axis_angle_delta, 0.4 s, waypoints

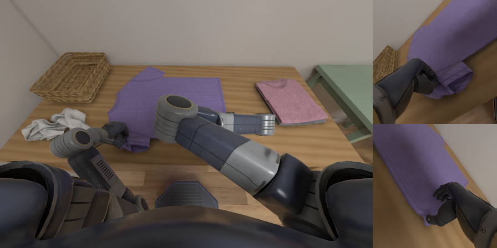R 413 -180 836, 2 1 -100, 88 47 3, 56, tips 15 12 124, 21 82 125, 4 82 125, -13 82 122, -27 84 109. L 347 280 866, 0 0 -100, -99 11 0, 0, tips 13 -45 121, 17 -56 125, 4 -54 124, -12 -51 122, -28 -53 110. Base. Head 0 58. Camera 101 1 1386, 53 0 -85, 0 -100 0

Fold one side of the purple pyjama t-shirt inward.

right position: 0.0 0.1 -1.0; rotation: 0.01 -0.04 -1.00 7.4; gripper: 5.5; thumb: 0.0 0.0 0.0; middle: 0.0 0.0 -0.1; ring: 0.0 0.0 0.0; little: 0.0 0.0 0.0
left thumb: 0.7 -2.7 -1.5; index: 0.2 1.9 -0.8; middle: 0.1 0.7 -0.3; ring: 0.0 0.0 0.0; little: 0.0 0.0 0.0
base: 0.0 0.0 0.0
